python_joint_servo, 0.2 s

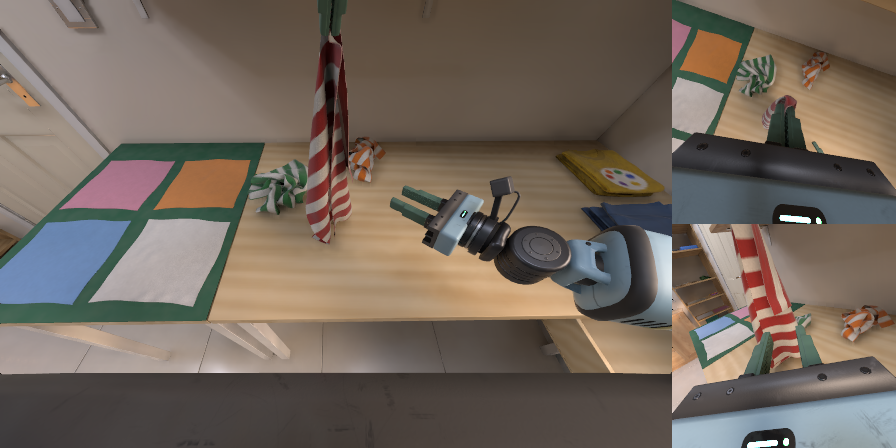R joints 94 67 -90 131 147 18 -75, 495 -129 1000, 66 74 -9, 75 -67 1, 33. L joints 147 7 -80 81 80 -104 76, 547 7 1248, 59 11 -80, 12 -99 -4, 2. Torso joints 407. Base. Head 0 52. Camera 189 0 1306, 62 0 -78, 0 -100 0
right.servo_j([1.647, 1.171, -1.572, 2.293, 2.563, 0.318, -1.315])
right.gripper.move(0.033)
left.servo_j([2.557, 0.130, -1.390, 1.409, 1.396, -1.815, 1.323])
left.gripper.move(0.002)
torso.move(0.407)
base.move(0.000, 0.000, 0.000)
head.move(0.000, 0.899)

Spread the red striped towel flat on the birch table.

right.servo_j([1.647, 1.148, -1.582, 2.292, 2.575, 0.375, -1.326])
left.servo_j([2.561, 0.090, -1.410, 1.350, 1.371, -1.836, 1.398])
left.gripper.move(0.003)
